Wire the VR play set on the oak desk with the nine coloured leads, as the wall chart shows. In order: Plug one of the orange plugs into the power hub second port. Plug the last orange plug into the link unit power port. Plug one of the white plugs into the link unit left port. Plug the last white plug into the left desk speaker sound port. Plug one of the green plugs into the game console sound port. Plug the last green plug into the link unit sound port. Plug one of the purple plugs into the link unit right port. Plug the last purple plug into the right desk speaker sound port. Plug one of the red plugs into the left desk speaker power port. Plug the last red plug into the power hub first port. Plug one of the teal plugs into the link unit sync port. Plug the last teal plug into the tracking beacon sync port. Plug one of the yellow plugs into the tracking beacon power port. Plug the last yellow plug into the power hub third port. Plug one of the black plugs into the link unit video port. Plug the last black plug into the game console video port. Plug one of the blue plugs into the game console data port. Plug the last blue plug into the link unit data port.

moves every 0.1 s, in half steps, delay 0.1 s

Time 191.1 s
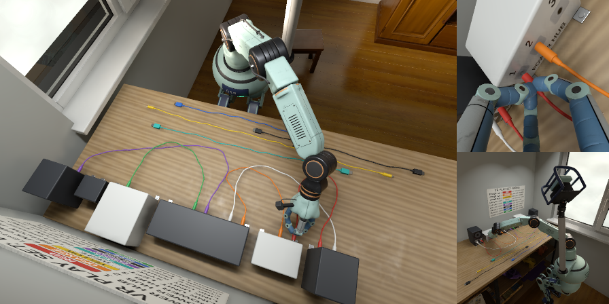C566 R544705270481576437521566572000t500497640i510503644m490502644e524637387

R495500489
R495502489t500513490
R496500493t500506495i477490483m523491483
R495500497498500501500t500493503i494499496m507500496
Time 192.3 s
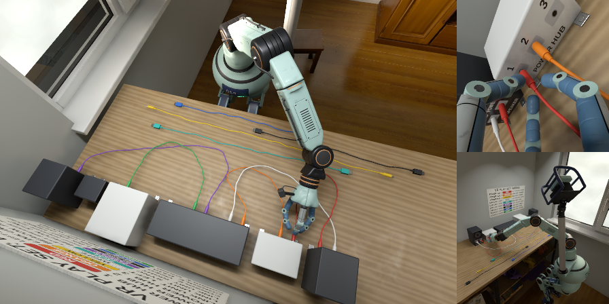C566 R545707274473545415513589543022t500482646i517509646m483510646e526632391

R504504505481502506500t500504498i493496497m506496497
Rt500498501i502501501m498501501
R500500500i501501501m499501501
Rt500502502i499500502m501500502
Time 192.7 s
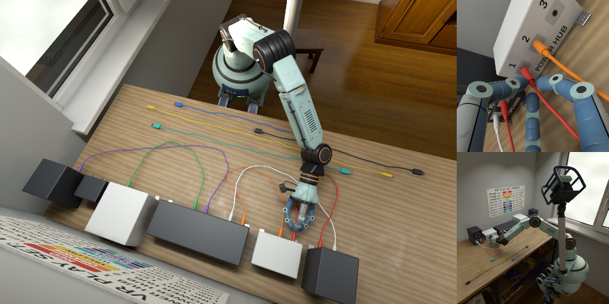C566 R546707275472537412512593536018t500483646i515508646m485509646e528633391

Rt500503501
Rt500504498i496497498m504498498
Rt500511495i487492493m513492493
Rt500505500i496497500m504498500
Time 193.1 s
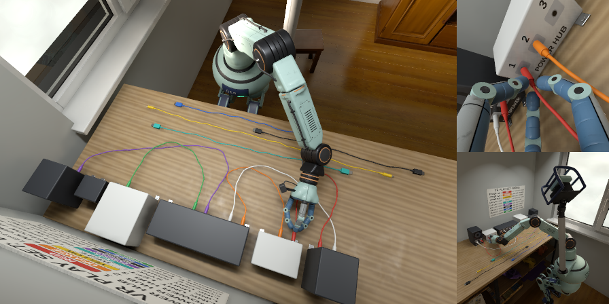C566 R546707275472537412512593536006t500489645i509505645m490506644e528633391

Rt500501502i499500502m500500502
Rt500500502i499500502m496503502
Rt500504501i497498501
Ri496498500
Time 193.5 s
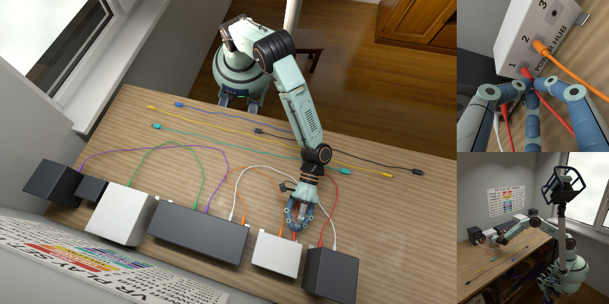C566 R546707275472537412512593536005t500492647i508504647m489506646e528633391

Rt500505500i495497500
Rt500500499i494497499
Rt500506497i493495496m505497498
Rt500507496i492494494m508496496
